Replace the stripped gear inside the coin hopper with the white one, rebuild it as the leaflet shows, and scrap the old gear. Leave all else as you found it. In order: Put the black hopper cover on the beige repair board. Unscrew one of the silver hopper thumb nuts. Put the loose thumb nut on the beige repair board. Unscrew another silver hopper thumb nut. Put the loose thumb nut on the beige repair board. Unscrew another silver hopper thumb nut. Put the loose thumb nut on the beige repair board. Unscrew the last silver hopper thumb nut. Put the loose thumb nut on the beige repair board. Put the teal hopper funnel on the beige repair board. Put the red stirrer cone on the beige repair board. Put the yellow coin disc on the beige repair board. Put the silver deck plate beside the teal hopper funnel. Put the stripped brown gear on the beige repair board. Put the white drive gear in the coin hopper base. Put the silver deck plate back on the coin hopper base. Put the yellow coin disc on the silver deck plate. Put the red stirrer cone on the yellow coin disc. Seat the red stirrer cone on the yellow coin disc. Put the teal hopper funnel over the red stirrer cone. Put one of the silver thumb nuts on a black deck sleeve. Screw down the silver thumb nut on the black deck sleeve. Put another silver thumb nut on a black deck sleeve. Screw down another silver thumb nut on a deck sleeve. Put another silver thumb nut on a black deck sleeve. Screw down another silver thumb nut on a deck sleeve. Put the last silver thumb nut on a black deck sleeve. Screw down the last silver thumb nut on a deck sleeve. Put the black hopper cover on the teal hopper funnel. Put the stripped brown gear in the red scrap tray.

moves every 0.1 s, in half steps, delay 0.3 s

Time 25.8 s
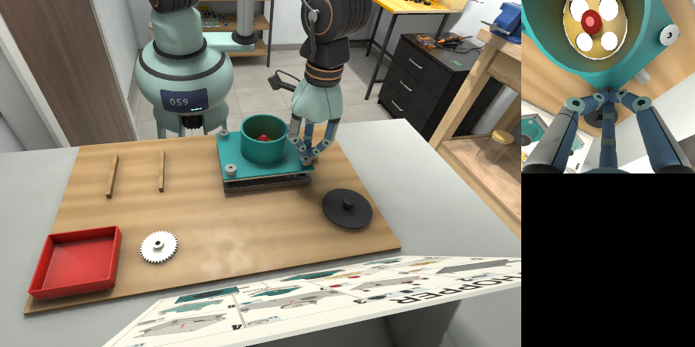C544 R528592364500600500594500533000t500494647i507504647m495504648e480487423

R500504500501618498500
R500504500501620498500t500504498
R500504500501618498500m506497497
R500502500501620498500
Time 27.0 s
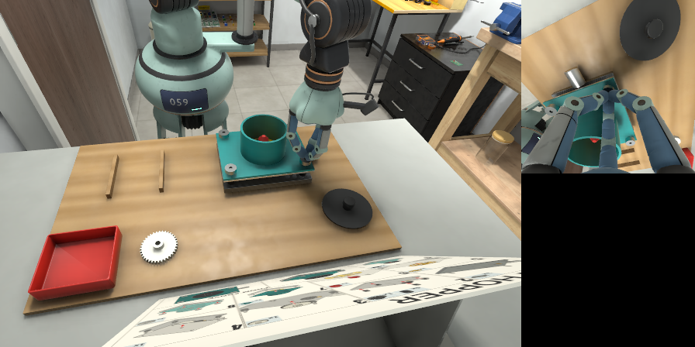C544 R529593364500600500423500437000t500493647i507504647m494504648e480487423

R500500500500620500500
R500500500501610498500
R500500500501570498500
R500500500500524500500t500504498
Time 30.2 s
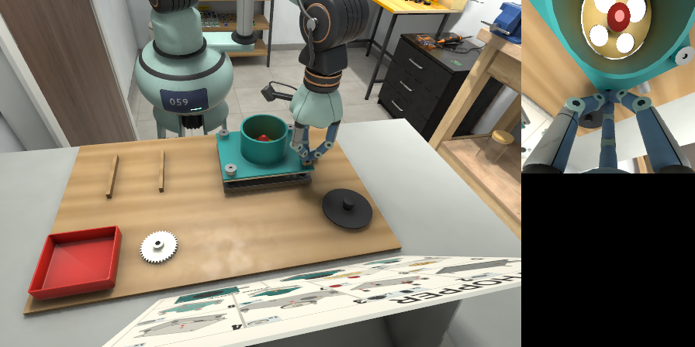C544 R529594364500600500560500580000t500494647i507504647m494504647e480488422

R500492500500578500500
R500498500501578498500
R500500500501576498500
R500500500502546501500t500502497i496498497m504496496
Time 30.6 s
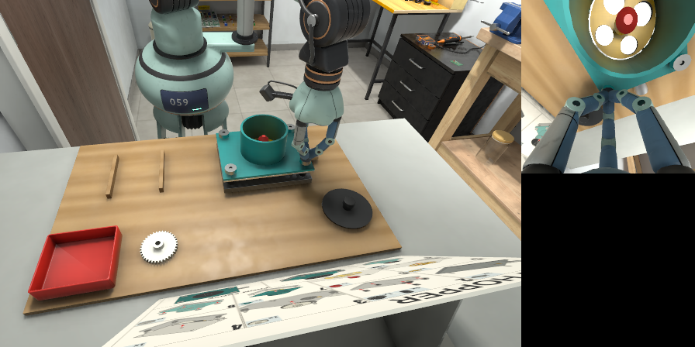C544 R528593364500600500573500568000t500494647i507504647m495504648e480487423

Rt500491499i506504499m493503498
R500500500500502500500t500484499i513507500m486507499
Rt500485500i513508501m486508500
Ri509505501
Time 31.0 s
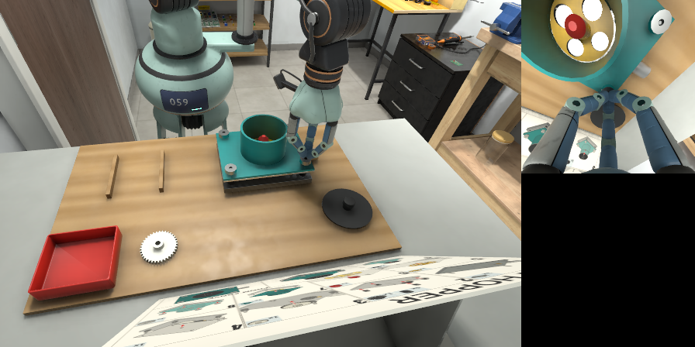C544 R528593364500600500597500524000t500493647i507504646m494504647e480487423

hold
hold
R500502500
R500510500
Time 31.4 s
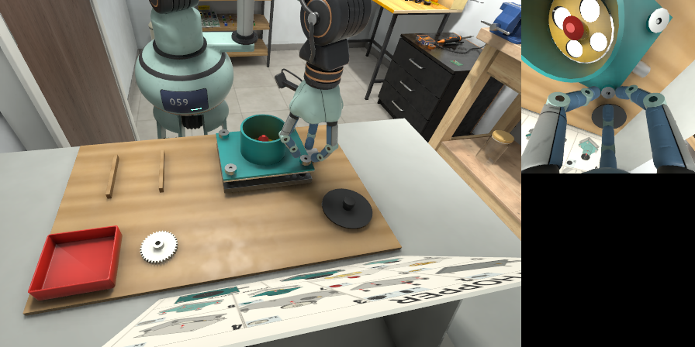C544 R528593364500600500597500524029t500477646i519511647m481511646e480487423

R500518500
R500520500
R500518500
hold
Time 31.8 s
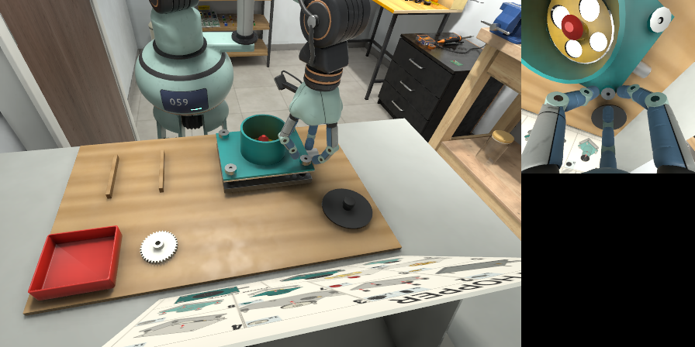C544 R528594364500600500597500524031t500476646i520512647m479512646e480488422

hold
R500500500
hold
Rt500505500i495497500m504498500
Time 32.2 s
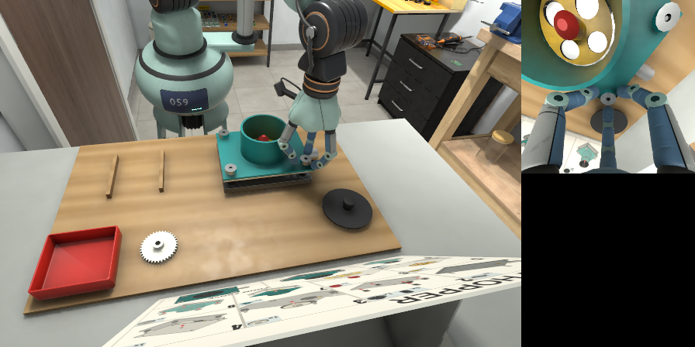C544 R528597364500600500597500524031t500476646i520512647m479512646e480488421

hold
Rt500505500i495497500m504498500
Rt500505500i495497500m504497500
Rt500505500i495497500m504497500
Rt500501499i497498498m502499499
Rt500505497i492495495m507496496
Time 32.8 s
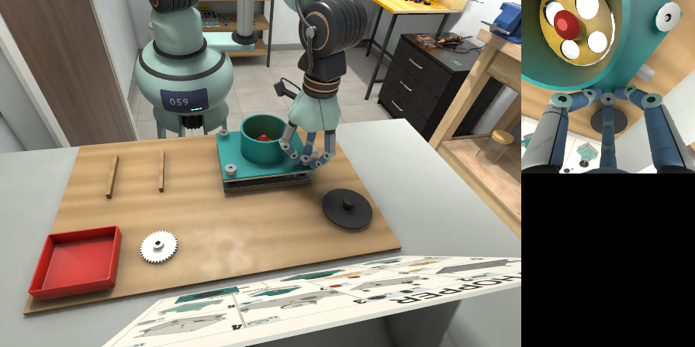C544 R528597364500600500597500524022t500481646i516509647m483510646e480488421

Rt500509495i487493492m512493493
R500500500500492500500t500511495i486492492m513493493
R500500500500458500500
R500500500500420500500i487492493
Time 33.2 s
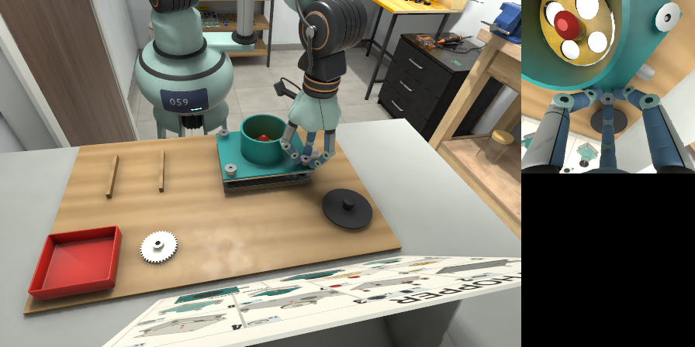C544 R528597364500600500597500524019t500483646i514508647m484509646e480488421

R500500500500402500500
R500498500497406501500
R500494500497440501500
R500490500500478500500
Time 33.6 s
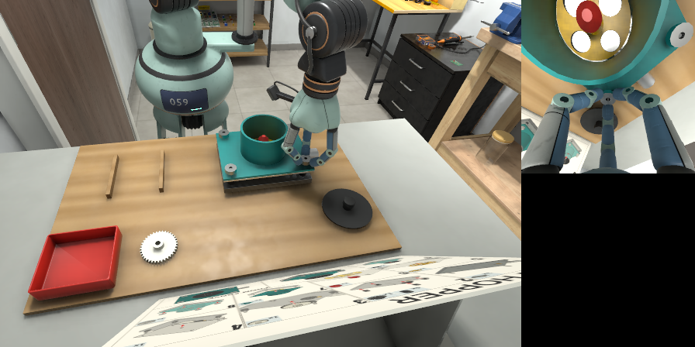C544 R528597364500600501580499560018t500483646i514508646m484509646e480489421

R500490500
R500490500
hold
hold
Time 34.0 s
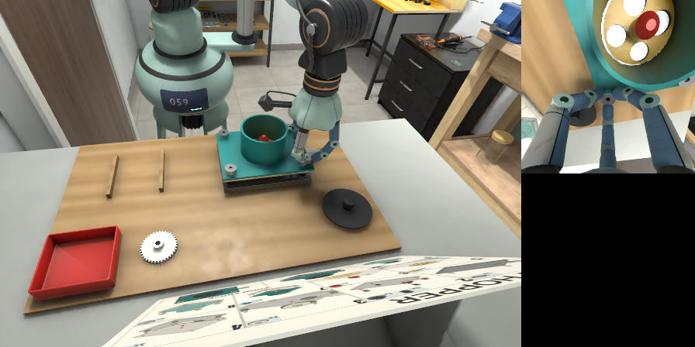C544 R528595364500600500553500585018t500483646i514508646m484509646e480488422

R500500500
hold
R502498501500506500500
R511490504500530500500
R521480507500558500500
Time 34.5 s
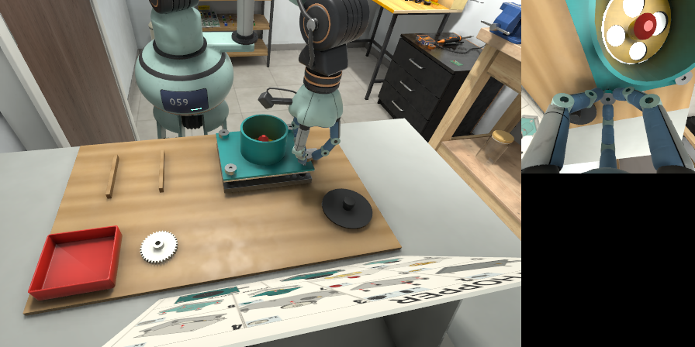C544 R528594364500600500553500585018t500483646i514508646m484509646e480487422

R530484510500578500500
R536492512501592498500
R540498513503600499500
R540502513503602499500i488491493
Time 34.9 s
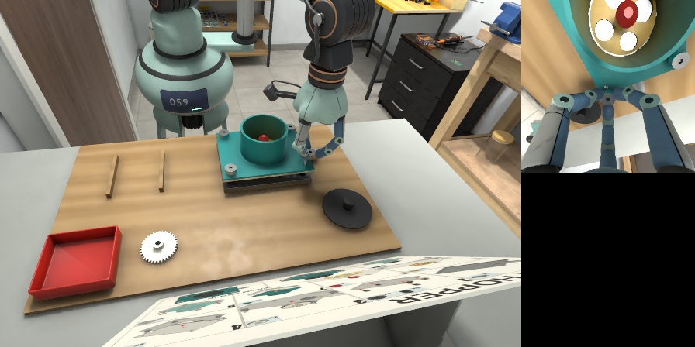C544 R532592365500600500576500565018t500483646i514508646m484509646e482487423

R538506513501600498500
R536512512501598498500
R532520511501600498500
R527528509502600501500
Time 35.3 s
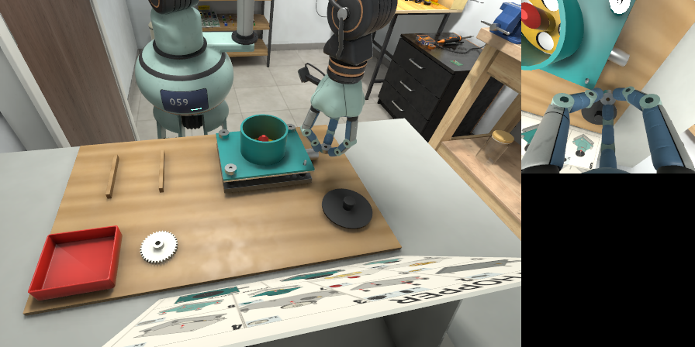C544 R539591368500600500600500506018t500483646i514508646m485509646e485489424

R519536506502600501500
R513538504501594498500
R509544503499578497500
R506546502501554498500
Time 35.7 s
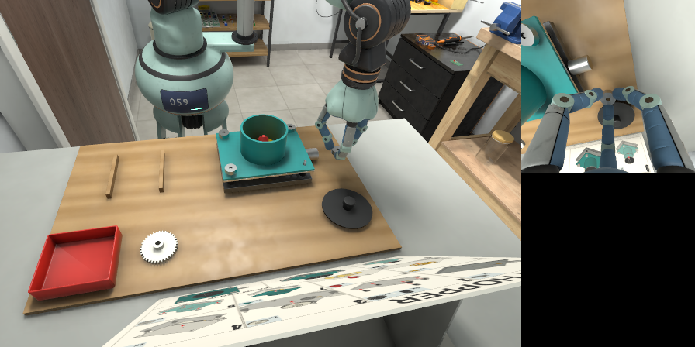C544 R546596370500600500577500437018t500483646i514508646m485509646e490493423

R504542501500528500500
R502532501t500508496i490494495m510495495
R500518500t500503499i497498499m503498499
Rt500499500i501500500m499500500
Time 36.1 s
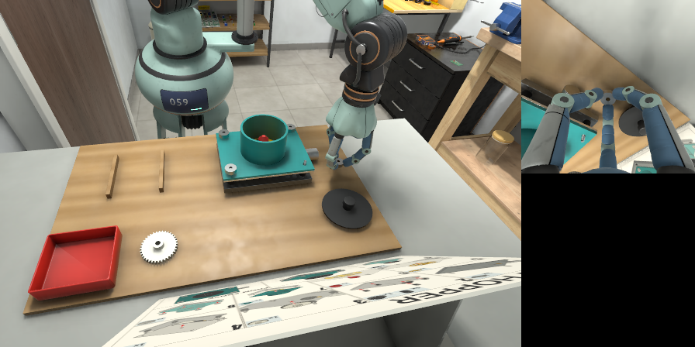C544 R548605371500600500530500405018t500483646i514508646m485509646e493498422

Rt500497500i503501500m497502500
Rt500495500i504502500m496502500
Rt500493500i507504500m494504500
Ri505504500m496502500
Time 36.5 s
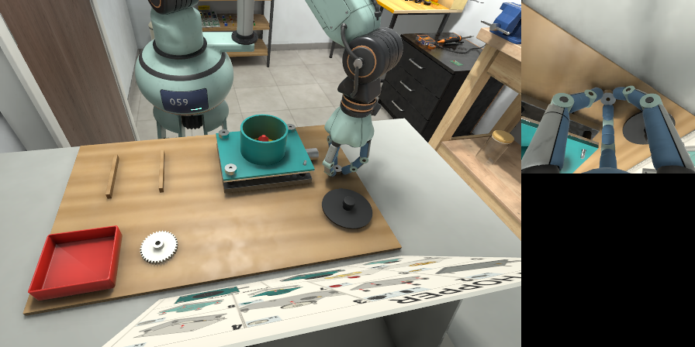C544 R549609371500600500526500404021t500482646i516509647m484509646e494500421

Ri503502500
hold
Rm500500501
hold
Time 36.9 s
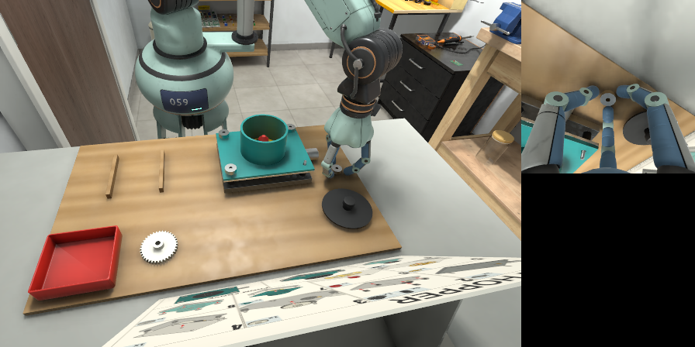C544 R548610371500600500527500404034t500475646i522512647m478512646e494500421

hold
R500472500t500504500i495498500m505497500
R499444502500504500500
R494432504500526500500t500504500i495497500m505497500
R489436507502552501500t500504501i495497500m505497500
R485438512503574499500t500504500i495497500m505497500
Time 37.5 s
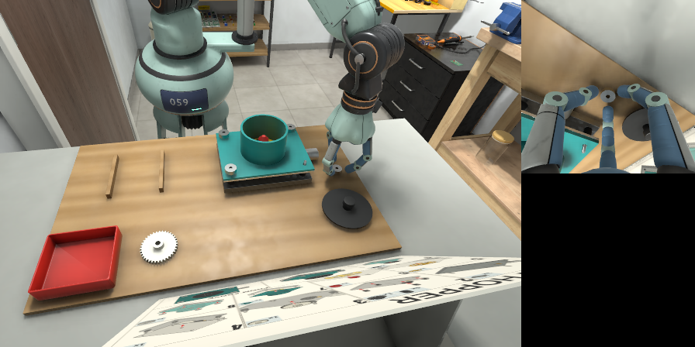C544 R549603371500600500525500403028t500477646i519511647m481511647e492497422

R480444516501590498500t500505500i495497500m505497500
R471452524500596500500t500506500i495497500m505497500
R465462530502598501500t500505500i495497500m505497500
R459476535502596501500t500505500i495497500m506497500
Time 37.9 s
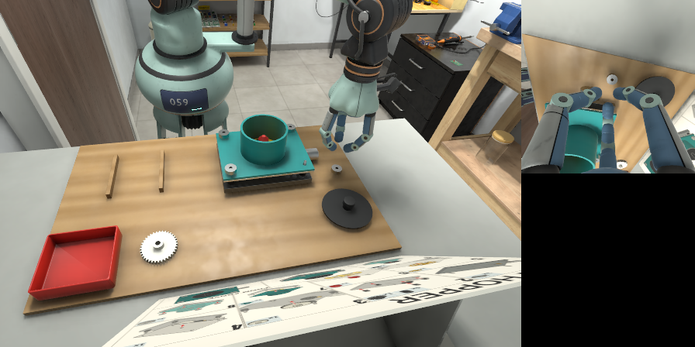C544 R546591373501600500483500401018t500481647i514508647m486508647e489491425

R455486536502596501500t500505500i495497500m506497500
R454494537502596501500t500505500i495497499m505497499
R453498539500598500500t500505500i496497499
R453502539500596500500t500506500i496498499
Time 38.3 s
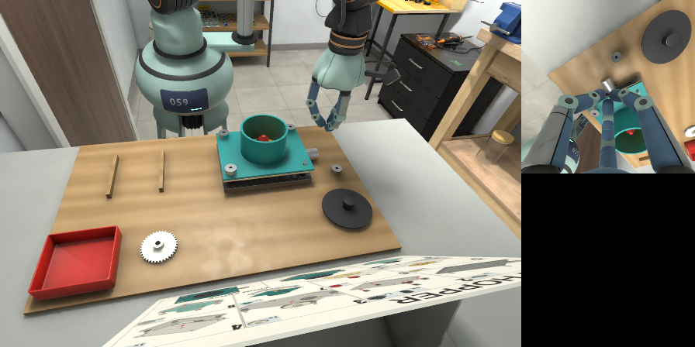C544 R537584380500600500416500446003t500489647i508505647m493504648e480479433

R453506539503596499500t500504498i493497497m507496497
R462516532503580499500t500505497i492496496m508496496
R472524522502560501500m507496496
R485520512499534502500m507496496
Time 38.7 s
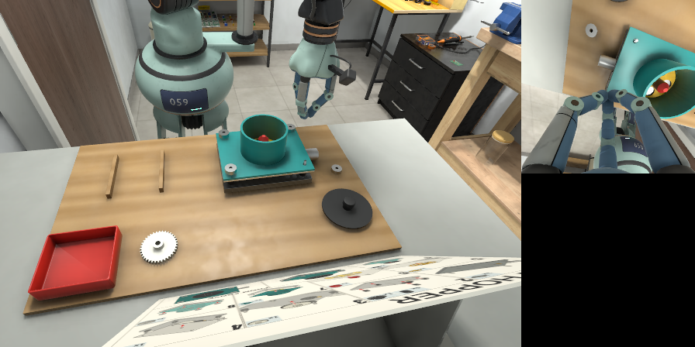C544 R526584389501600500401501516000t500492648i507504648m494504648e473472438

hold
R500500500500502500500
hold
R500504500i493496496
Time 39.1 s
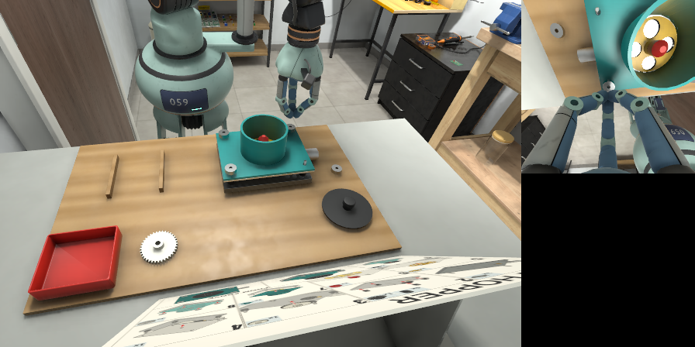C544 R522588392500600500410500543000t500492647i506504648m494503648e471471439

R498524499502502501500
R498546499502498501500m506496496
R499550497500456500500i494496496
R501540498498408499500
